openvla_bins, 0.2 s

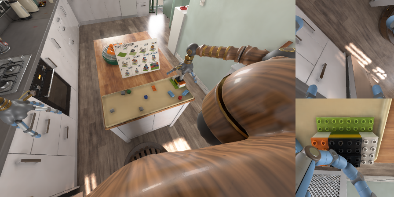R 317 -196 936, 0 53 85, 39 -78 49, 0, tips 0 -8 163, 134 0 167, 0 8 163, -132 0 168. L -684 130 623, 0 53 85, 91 -35 22, 195, tips 0 110 179, 110 0 179, 0 -110 179, -110 0 179. Camera 763, 0 -52 -85

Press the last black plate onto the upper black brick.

128 131 133 128 128 128 0 128 128 128 128 128 128 128 128 128 128 128 128 128 128 128 128 128 128 255 128 128 128 128 128 128 128 128 128 128 128 128
